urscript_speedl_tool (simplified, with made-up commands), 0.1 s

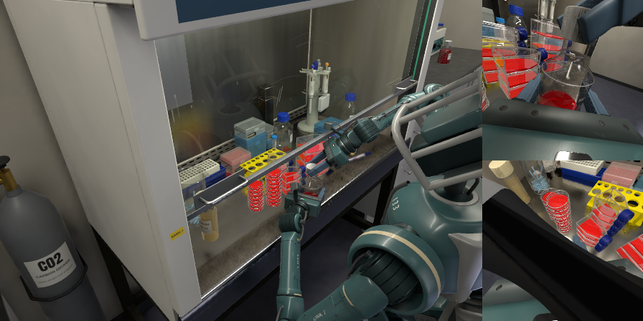R 200 591 911, -76 65 5, 6 -1 100, 40. L 209 682 921, 46 6 89, 89 1 -46, 71. Camera 1535, -3 51 86, 100 5 0

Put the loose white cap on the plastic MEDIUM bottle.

right: speedl(in_tool([-0.023, -0.005, 0.010, 0.00, 0.00, 0.00]), a=5)
right: rq_move(253)
left: speedl(in_tool([0.000, 0.000, 0.000, 0.00, 0.00, 0.00]), a=5)
left: rq_move(112)
